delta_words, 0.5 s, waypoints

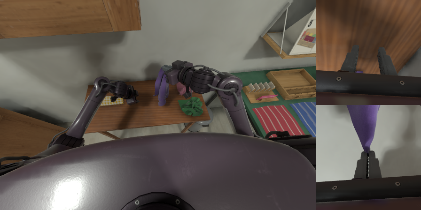R 35 363 380, -53 43 74, -81 0 -58, 2. L -145 624 366, 20 93 31, -27 -25 93, 35. Base. Head -6 63. Camera 1456, 0 89 45, 100 0 0

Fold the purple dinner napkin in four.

R right 0 open 2 L right 5 up 3 away 4 cw 1 tipright 5 open 3 B500500500
